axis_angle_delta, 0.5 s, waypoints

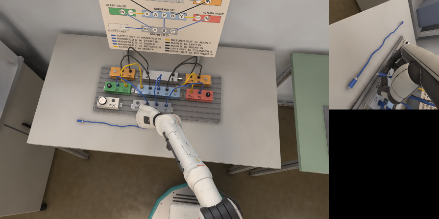R 591 309 63, 52 -17 -84, -3 98 -22, 0, tips 24 53 153, 27 80 156, 9 64 89, -14 61 79, -31 59 72. Base. Camera 232 213 1230, 32 4 -95, 10 -99 0

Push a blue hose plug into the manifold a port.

position: 4.9 2.8 1.7; rotation: 0.10 -0.89 -0.45 26.8; thumb: 0.4 2.0 -1.0; index: 0.3 -2.1 -1.2; middle: 0.0 0.0 0.0; ring: 0.0 0.0 0.0; little: 0.1 0.0 0.0
base: 0.0 0.0 0.0
